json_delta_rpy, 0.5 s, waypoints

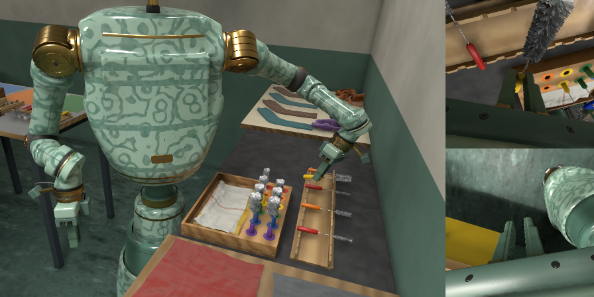R 247 -237 46, 13 -1 -99, -99 9 -13, 15. L 170 500 109, -11 -38 -92, 55 -79 26, 13. Base. Camera 987 -77 646, -86 26 -43, 27 96 5

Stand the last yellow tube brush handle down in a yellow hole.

{"right": {"position": {"x": -0.1, "y": -0.1, "z": 0.1}}, "left": {"position": {"x": 16.0, "y": -35.5, "z": 17.0}, "rotation": {"roll": 7.0, "pitch": -25.4, "yaw": -22.7}, "grip": 0.08}, "base": {"forward": 0.0, "left": -0.1, "turn_left": 0.0}}
